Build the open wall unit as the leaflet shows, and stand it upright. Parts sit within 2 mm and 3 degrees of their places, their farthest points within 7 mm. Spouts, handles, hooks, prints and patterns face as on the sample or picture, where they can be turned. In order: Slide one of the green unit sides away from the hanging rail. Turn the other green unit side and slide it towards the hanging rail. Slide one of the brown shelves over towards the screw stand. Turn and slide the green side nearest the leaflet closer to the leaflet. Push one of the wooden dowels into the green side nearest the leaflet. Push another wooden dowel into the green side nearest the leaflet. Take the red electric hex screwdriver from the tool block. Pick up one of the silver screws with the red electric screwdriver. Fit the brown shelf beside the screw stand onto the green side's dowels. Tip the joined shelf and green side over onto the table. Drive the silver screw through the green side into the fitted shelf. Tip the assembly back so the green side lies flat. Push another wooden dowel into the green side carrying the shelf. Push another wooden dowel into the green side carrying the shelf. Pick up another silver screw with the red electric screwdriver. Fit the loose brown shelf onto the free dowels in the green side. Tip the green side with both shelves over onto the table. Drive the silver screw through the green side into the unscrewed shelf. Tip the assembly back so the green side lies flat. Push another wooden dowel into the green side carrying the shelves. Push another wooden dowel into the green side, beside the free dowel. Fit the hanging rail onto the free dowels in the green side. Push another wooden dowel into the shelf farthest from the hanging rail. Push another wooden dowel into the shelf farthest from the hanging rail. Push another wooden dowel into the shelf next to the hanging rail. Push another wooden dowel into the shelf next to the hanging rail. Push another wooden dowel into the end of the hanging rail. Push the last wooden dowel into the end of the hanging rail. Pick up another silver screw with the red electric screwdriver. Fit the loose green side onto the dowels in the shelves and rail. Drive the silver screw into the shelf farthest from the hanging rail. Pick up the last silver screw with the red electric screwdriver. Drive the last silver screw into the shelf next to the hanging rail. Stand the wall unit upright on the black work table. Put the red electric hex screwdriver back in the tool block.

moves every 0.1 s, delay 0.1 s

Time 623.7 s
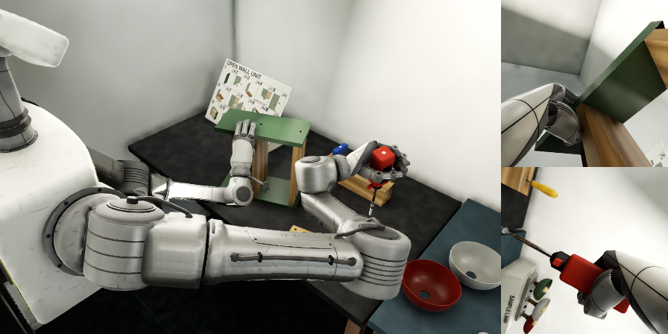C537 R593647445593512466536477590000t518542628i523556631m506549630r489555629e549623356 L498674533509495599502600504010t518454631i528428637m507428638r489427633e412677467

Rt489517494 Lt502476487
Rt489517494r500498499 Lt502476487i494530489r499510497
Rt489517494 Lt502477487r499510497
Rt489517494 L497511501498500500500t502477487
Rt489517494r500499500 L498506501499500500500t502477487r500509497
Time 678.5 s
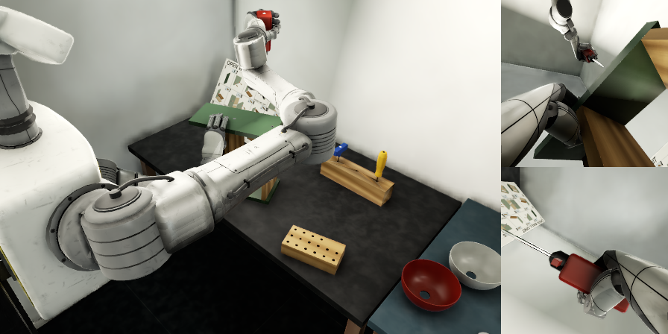C537 R516589545572504569432485572000t518543628i524556631m506550630r489556629e527597410 L473672542512493599497600507010t517461633i525435636m506435636r489433631e384682476

R499489496t500518494e498502503 L465491511502500502500t504467484
R499496496501500500500t500518494e499503503 L465491511502499502500t504467484i497519493m500510496
Rt500518494e499503503 L465492511502499502500t504466484r500503499
Rt500519494 L465492512502499502500t504466483i496518492
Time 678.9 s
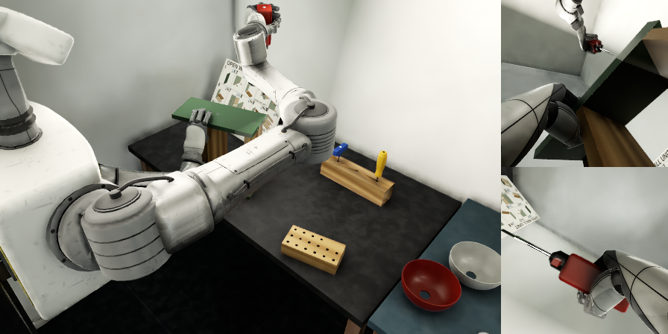C537 R516585545572502569432483571000t518543628i524556631m506550630r489556629e527597410 L457670548512493599494600508010t517461633i527435636m507435637r489435631e368681479

Rt500519493 L465492512502499502500t504466483
Rt501519493 L465492512503500503500t504466483
Rt501519493 L465491511503500503500t504465483
Rt500518494 L465490511503499503500t504465483
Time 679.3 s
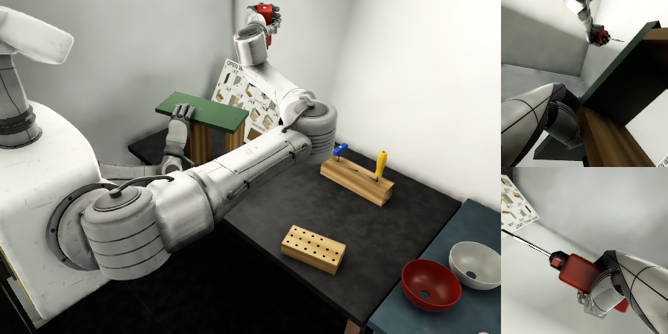C537 R516585545572502569432483571000t518543628i524556631m506550630r489556629e527597410 L442668554513491599490599510010t517462633i526436636m507436637r489435630e353677481

Rt500518494 L465489511503499504500t505465483
Rt501518494 L471488509503499506500t505465483i496517493
Rt501518494 L488486503504500508500t505465483
Rt501519494 L503487497505500508500t505465483
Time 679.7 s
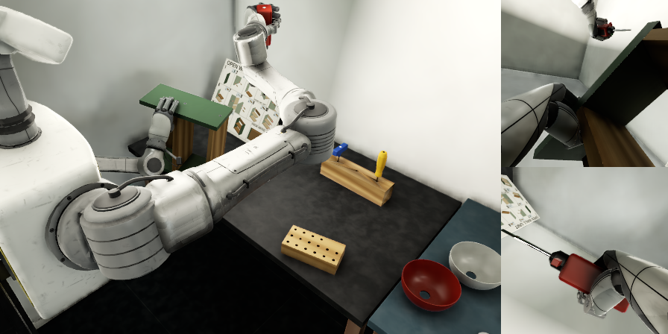C537 R516585545572502569432483571000t518543628i524556631m506550630r489556629e527597410 L429665559513490599482598512010t517462633i525436636m507436637r489435630e340671483

Rt501519494 L511489494504500506500t505465483
Rt501519493 L511492493503500504500t505465483
Rt501519493 L506494495502500502500t505465483
Rt501519493 Lt505465483
